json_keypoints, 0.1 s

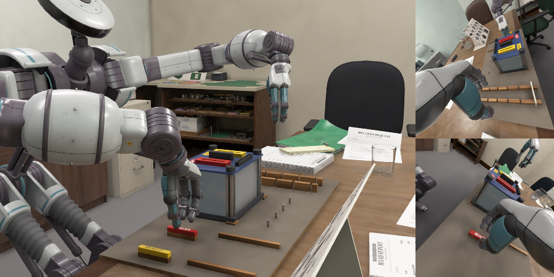R 662 -253 812, 0 0 -100, 1 100 0, 26, tips 21 35 153, 34 81 154, 9 81 155. L 709 306 971, 0 0 -100, -46 89 0, 62, tips 22 -17 153, 34 -99 155, 9 -99 155. Base. Camera 1177 -1154 1223, -43 88 -21, 90 44 -1
{"right": {"points": [662.5, -252.5, 931.7, 662.0, -276.0, 811.8, 662.7, -229.9, 811.7], "thumb": [21.3, 34.5, 152.9], "index": [33.8, 80.8, 154.1], "middle": [9.2, 81.3, 154.7]}, "left": {"points": [708.8, 305.9, 1091.0, 690.0, 342.0, 970.9, 728.0, 269.7, 971.0], "thumb": [21.6, -17.1, 153.1], "index": [33.5, -99.1, 154.5], "middle": [9.0, -99.2, 154.8]}, "base": [0.0, 0.0, 0.000]}

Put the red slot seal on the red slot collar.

{"right": {"points": [662.5, -252.5, 929.7, 662.3, -276.0, 809.8, 662.5, -230.0, 809.7], "thumb": [21.6, 35.1, 153.8], "index": [33.8, 80.9, 154.1], "middle": [9.2, 81.6, 154.0]}, "left": {"points": [708.6, 305.7, 1090.9, 690.0, 341.8, 970.9, 727.7, 269.7, 971.0], "thumb": [21.5, -17.3, 153.1], "index": [33.6, -98.9, 154.5], "middle": [9.0, -99.1, 154.8]}, "base": [-0.1, 0.0, 0.000]}
